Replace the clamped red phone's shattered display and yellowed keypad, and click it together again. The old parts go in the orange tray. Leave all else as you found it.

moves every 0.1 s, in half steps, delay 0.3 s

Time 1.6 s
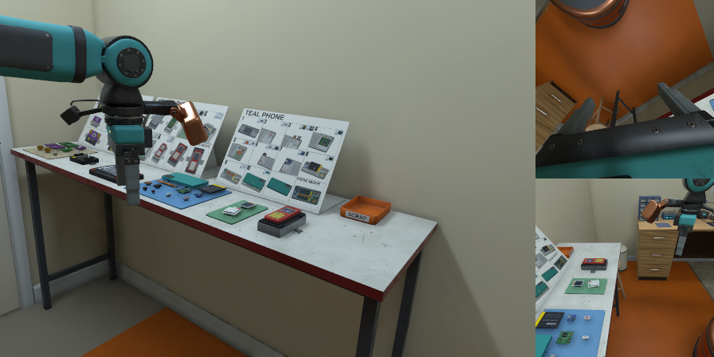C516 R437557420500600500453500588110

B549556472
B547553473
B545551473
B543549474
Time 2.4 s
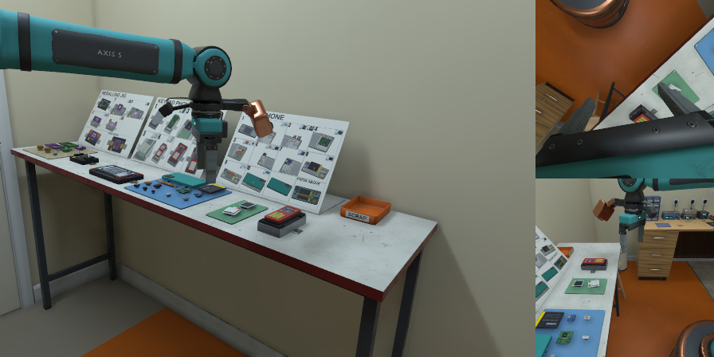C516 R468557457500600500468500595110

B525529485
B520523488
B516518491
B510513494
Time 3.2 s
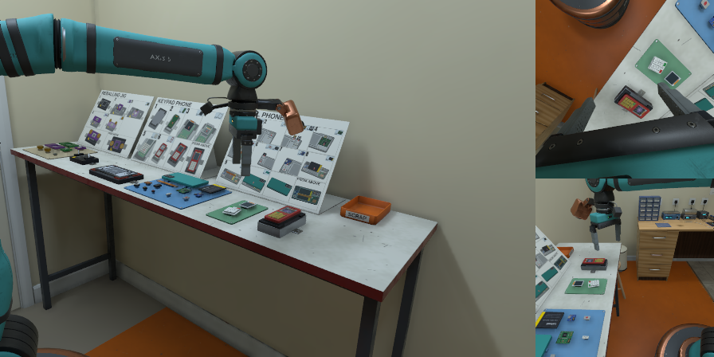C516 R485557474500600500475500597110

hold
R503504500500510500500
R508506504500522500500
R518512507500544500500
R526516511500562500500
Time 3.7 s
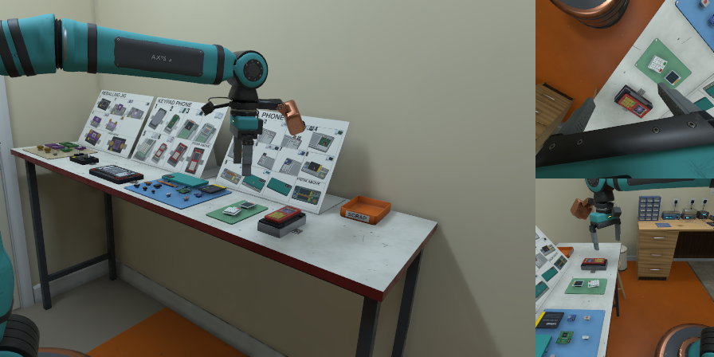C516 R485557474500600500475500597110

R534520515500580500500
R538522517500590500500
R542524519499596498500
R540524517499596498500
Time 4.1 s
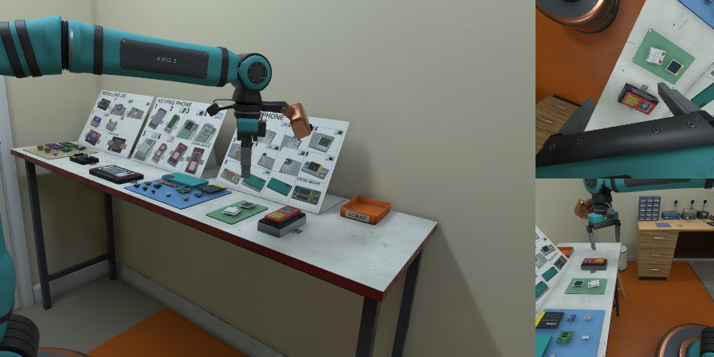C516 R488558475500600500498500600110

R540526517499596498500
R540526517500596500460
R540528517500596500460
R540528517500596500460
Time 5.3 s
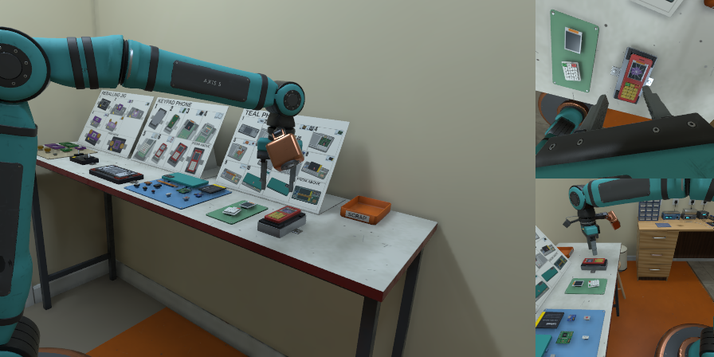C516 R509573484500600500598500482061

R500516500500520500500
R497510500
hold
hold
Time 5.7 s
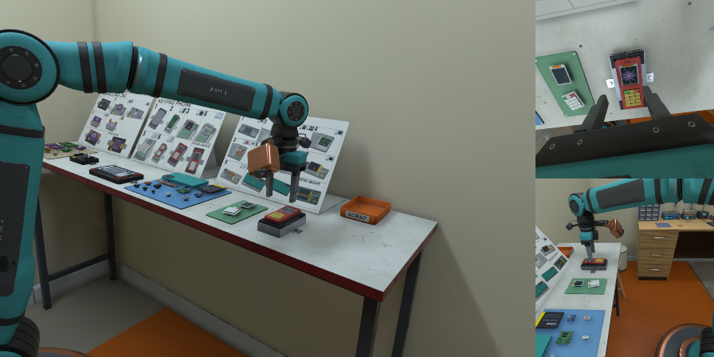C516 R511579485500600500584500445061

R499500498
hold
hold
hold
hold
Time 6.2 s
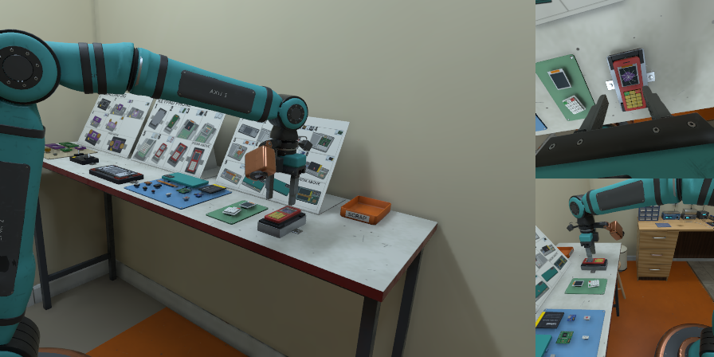C516 R511580485500600500582500442061

R496502498
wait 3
R505510494
R510518487502502499500
R512530486502504499500
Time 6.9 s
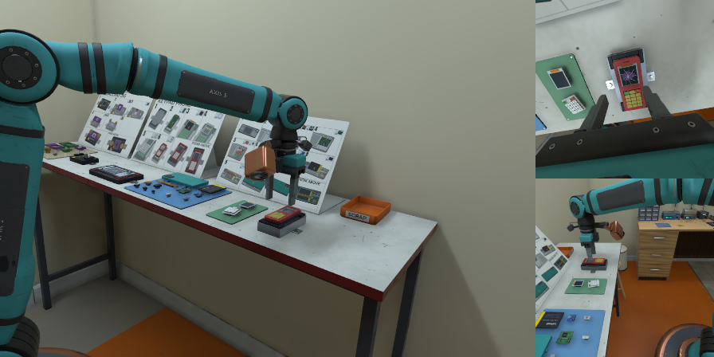C516 R511580484500600500582500442061

R509532488
R505530494
R500522497
R499516498
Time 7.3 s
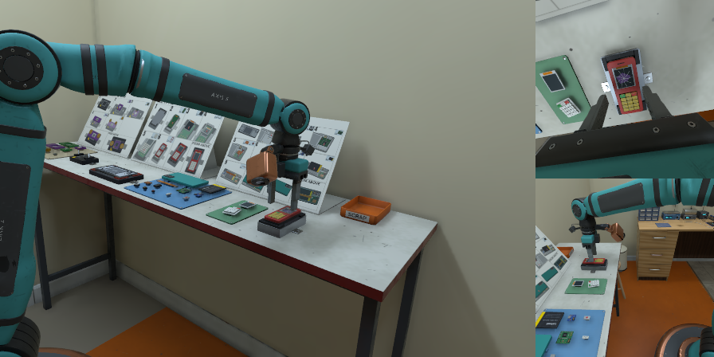C516 R513584483500600501581500441061

R497514500
R499510498
R499508498
hold
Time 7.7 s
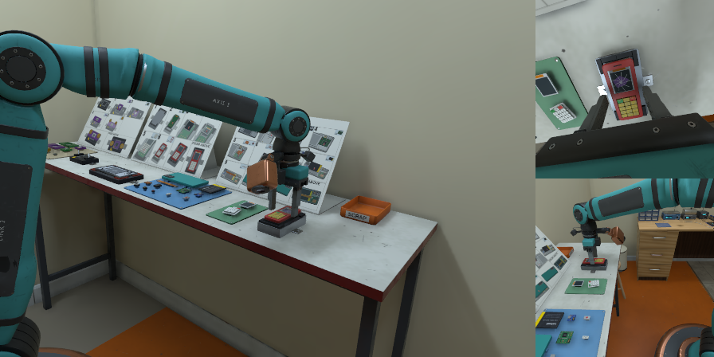C516 R513588482500600501581500441061

R497502500499500498476
hold
hold
hold
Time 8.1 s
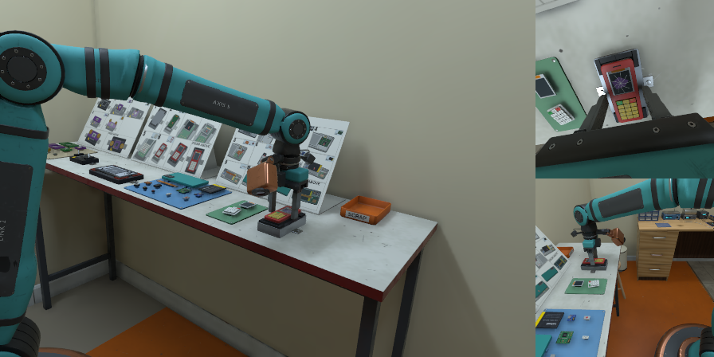C516 R513589482500600501581500441061

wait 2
R499494498
R497488500
R497482500
R500480497
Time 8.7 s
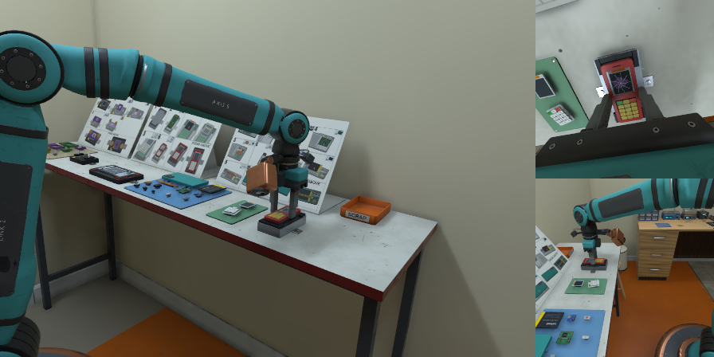C516 R513589482501600500581499441047

R506476485
R515476466
R528482437
R541490414
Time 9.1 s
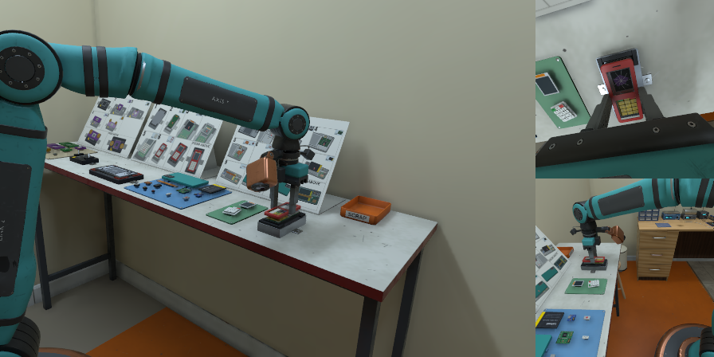C516 R513586482501600500581499441047

R547502402
R543516408
R532538429
R521556452
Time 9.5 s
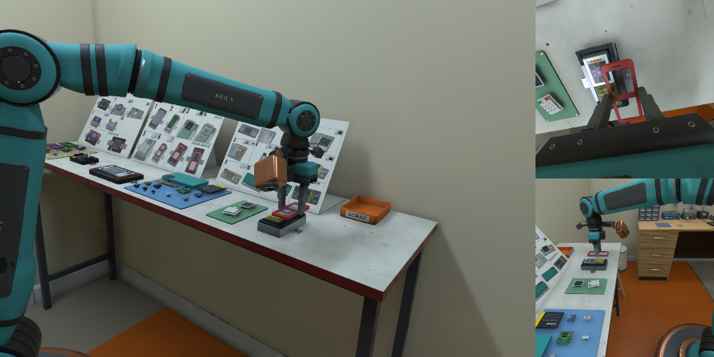C516 R519583471501600501581500441047

R510564477
R503558490
R499542498
R497528500
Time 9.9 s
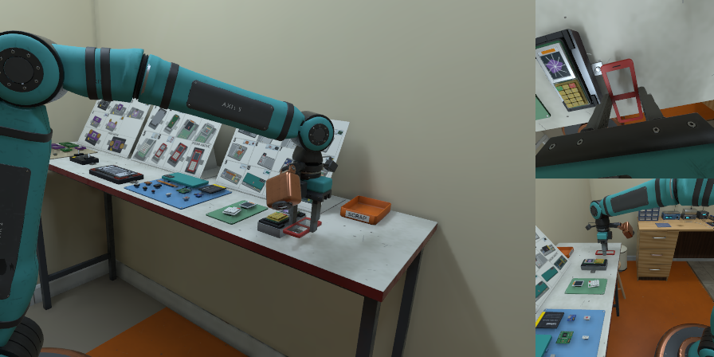C516 R525589459501600500581500441047

hold
R498510501
hold
hold
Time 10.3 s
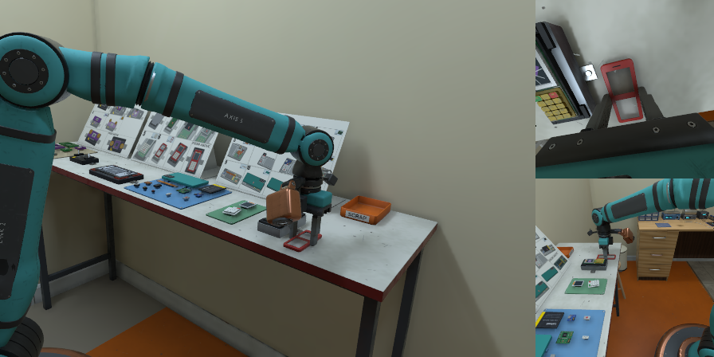C516 R525596459501600500581499441047

R499502498
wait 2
R499500498500500500510
R497500500500500500509
hold
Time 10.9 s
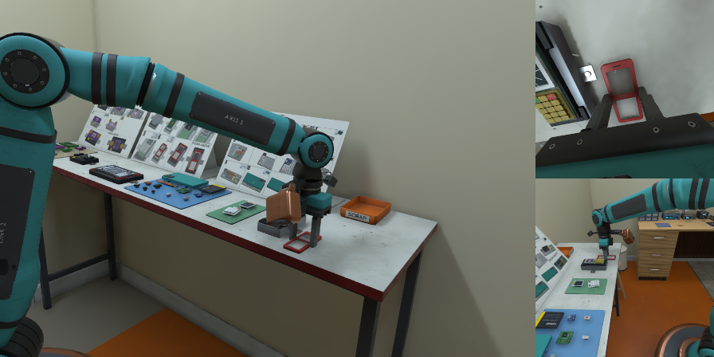C516 R525597459501600500581499441047

hold
R500500500
hold
hold
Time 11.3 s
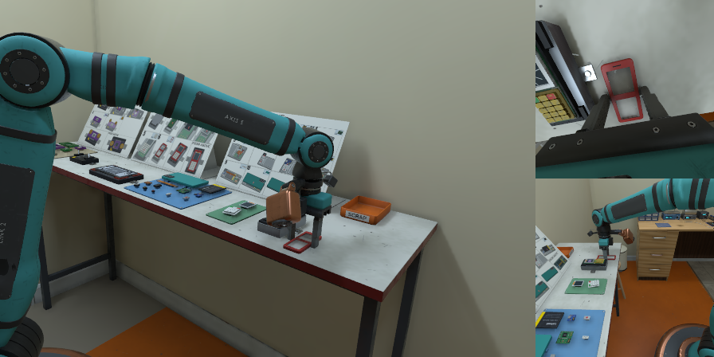C516 R525597459501600500581500441056

hold
R497494500
R497486500
R497470500
R497456500500500500487
R490446507
R482444519
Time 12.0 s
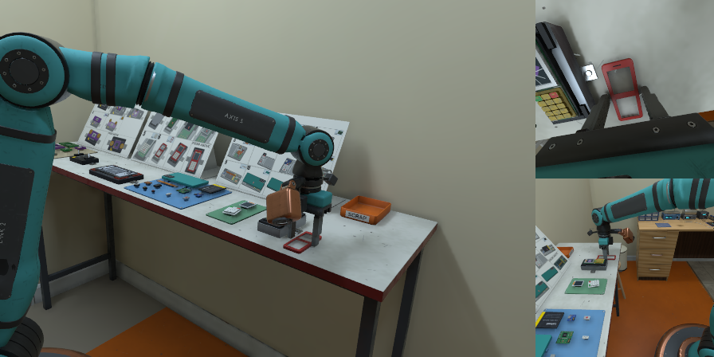C516 R525595459501600500581500441056

R463458540
R449472558
R438490571
R435498571
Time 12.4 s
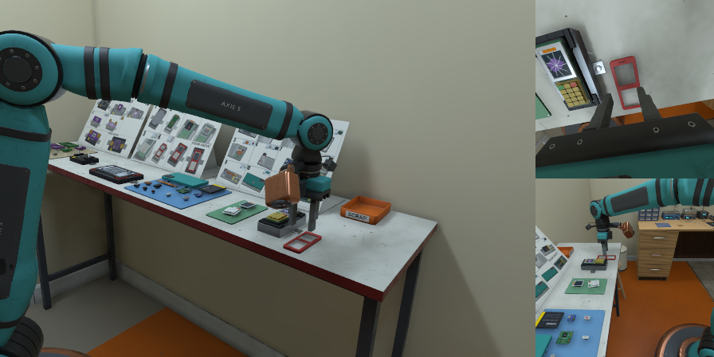C516 R523586461501600500581500441043

R446508558
R460514543
R478518524
R490520510
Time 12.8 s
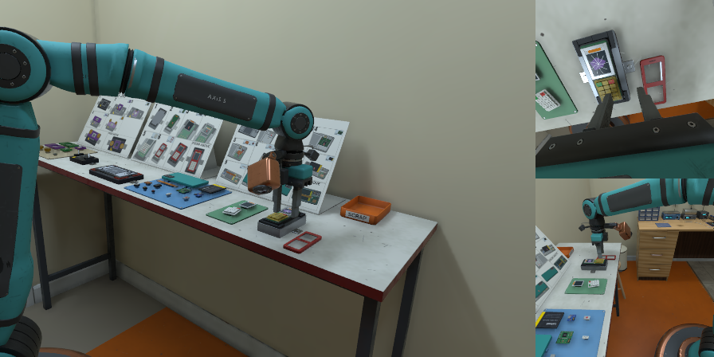C516 R513584473501600500581499441043

R497516502
R500510500
R499504498
R499502498
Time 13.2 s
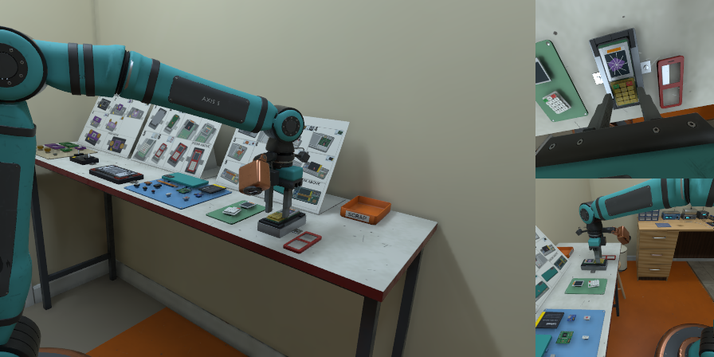C516 R509587477501600500581499441043

R497502500500500500484
hold
hold
hold
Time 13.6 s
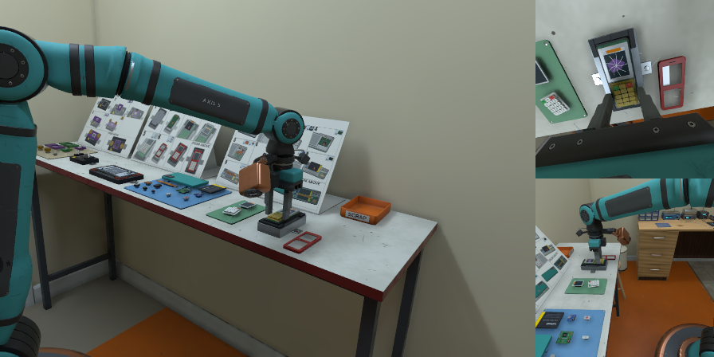C516 R509588477501600500581500441043

hold
R497500500500502500494
hold
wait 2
R497496500
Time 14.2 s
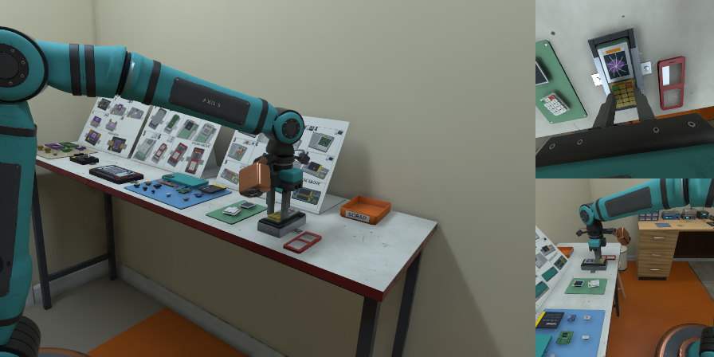C516 R509588477501600500580499441032

R500488500
R517482492
R539480486
R573488478500498500500
R600494477
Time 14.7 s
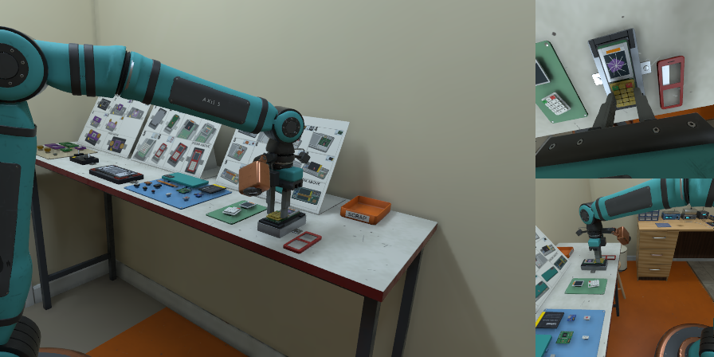C516 R509587477501600500580499440032

R620498490500498500500
R627500510
R625500537
R620502553500498497500
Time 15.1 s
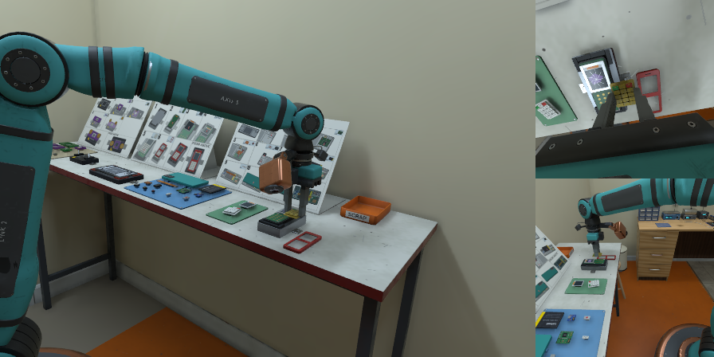C516 R523584473500600500581500441032

R614502569
R607502580502498499500
R600500587
R595500591500498500500
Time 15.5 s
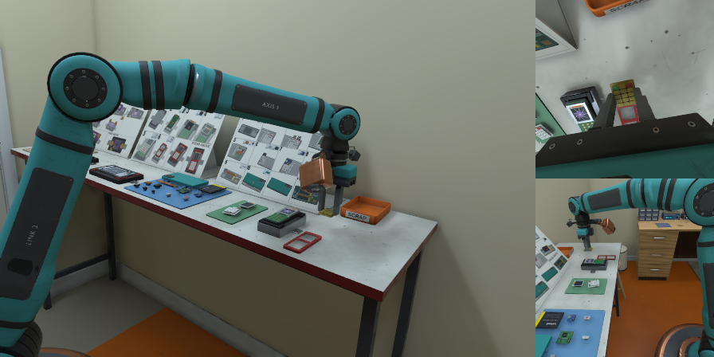C516 R545584480500600500581500442032

R586502588
R574508579502498499500
R552514559
R533518538
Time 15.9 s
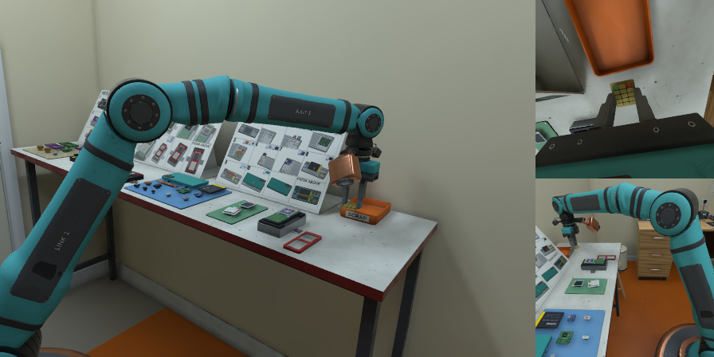C516 R563584495500600499582500443032

R515516516
hold
hold
hold
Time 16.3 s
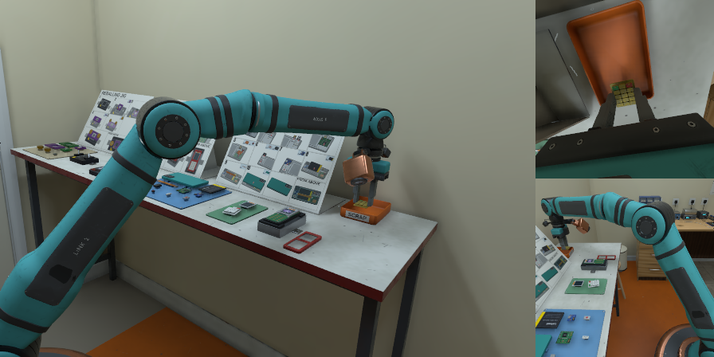C516 R573586505500600500582500443032

R497514500
R499528498
R499538498
R499538498
R497532500
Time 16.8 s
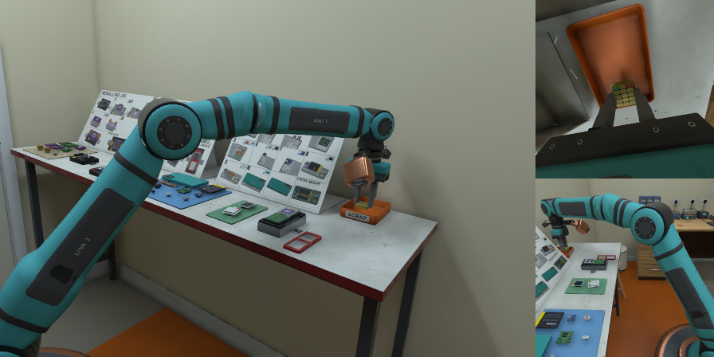C516 R573588506500600500582500443032

R499522498
R499512498
hold
hold
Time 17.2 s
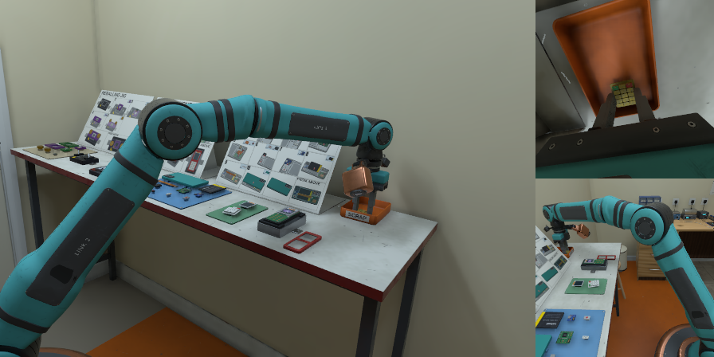C516 R573594506500600500582500443032

hold
R499500498500500500510
R499500498500500500509
hold
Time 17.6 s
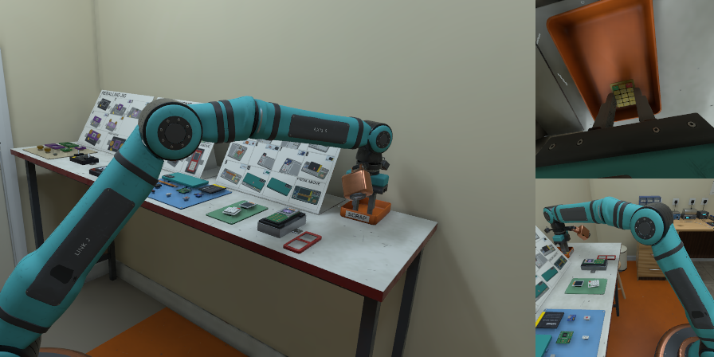C516 R573596506500600500582500443032

hold
R497498500
hold
hold
R499500498
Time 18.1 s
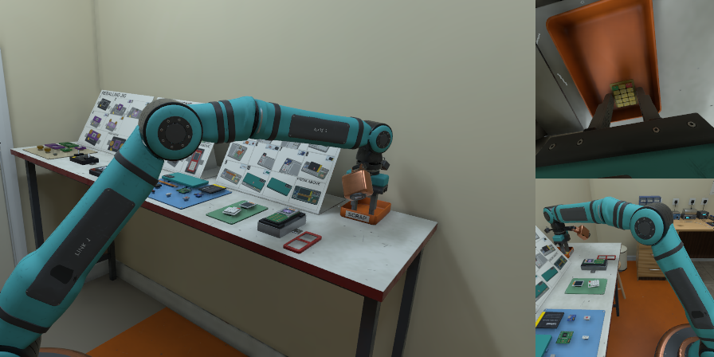C516 R573596506500600500582500443041

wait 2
R499494498
R499488498
R499476498
R496464498500500500510
R489452488
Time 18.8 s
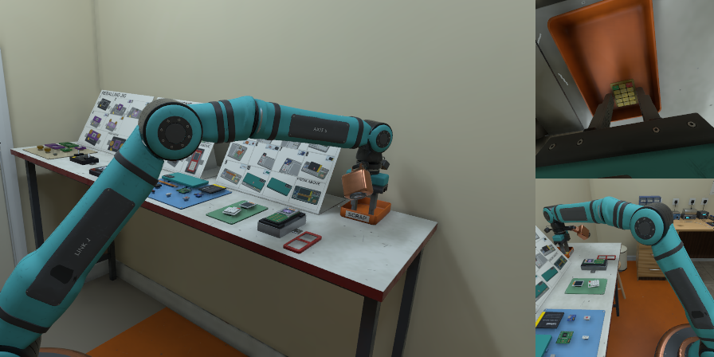C516 R573595506500600500582500443041

R476446475
R454456452
R433474433500502500500
R412488419
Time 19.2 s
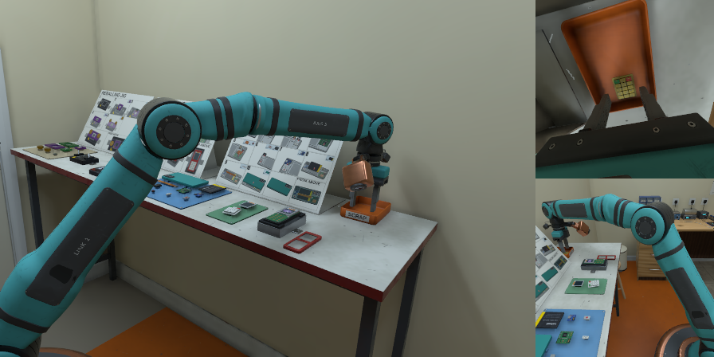C516 R572589505500600500582500443051

R398496417500502500500
R389498425500502500500
R382500436
R376500455498502501500
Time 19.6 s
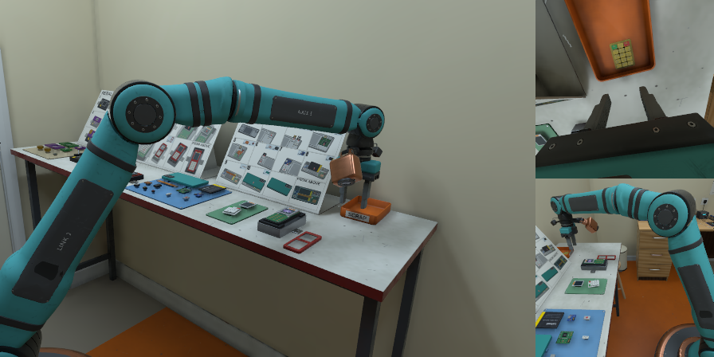C516 R560584493500600500582500442051

R372500476498502501500
R374500502498502501500
R383502520500502500500
R406510528
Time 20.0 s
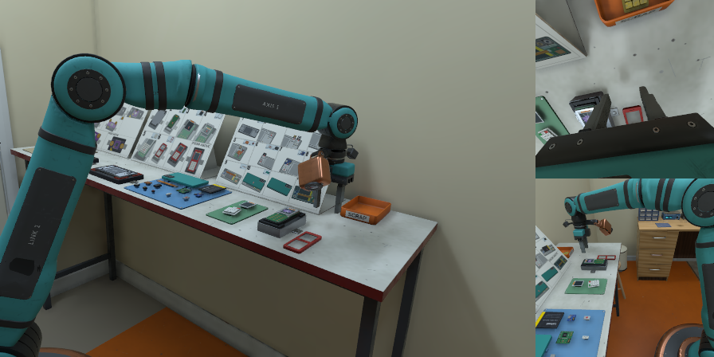C516 R540584483500600500581500441051

R431518524
R461522514
R482520506
R496516501
